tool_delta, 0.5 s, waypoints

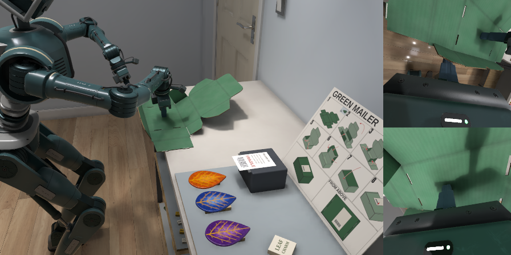R -121 683 1337, 0 96 28, 27 27 -93, 0. L -266 648 1457, 44 85 -31, 24 -44 -87, 0. Base. Camera 1479, 0 49 87, 100 0 0

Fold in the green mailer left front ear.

R497504509499499500500 L548516508502489500500
